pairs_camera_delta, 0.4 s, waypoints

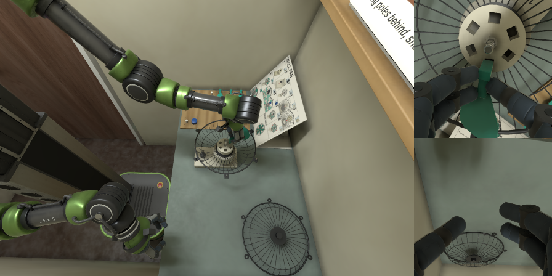R -147 310 594, 33 43 84, -18 -84 51, 34, tips 0 -26 146, 12 25 146, -12 25 147. L 114 -3 806, 9 59 80, -51 -66 55, 6, tips 0 11 145, 12 -11 146, -12 -12 146. Base. Camera 877, 0 -51 -86

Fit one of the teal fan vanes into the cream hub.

R: position x=+0 y=+0 z=+0 rotation rx=-0.1 ry=+0.0 rz=+0.0 grip=+1 thumb thumb_x=+0 thumb_y=+0 thumb_z=+0 | L: position x=-1 y=+2 z=+6 rotation rx=+0.0 ry=+0.8 rz=-1.3 grip=-6 thumb thumb_x=+0 thumb_y=-9 thumb_z=-4 index index_x=+0 index_y=+8 index_z=-3 middle middle_x=+0 middle_y=+8 middle_z=-3 | base forward=+0 left=+0 turn_left=+0.0
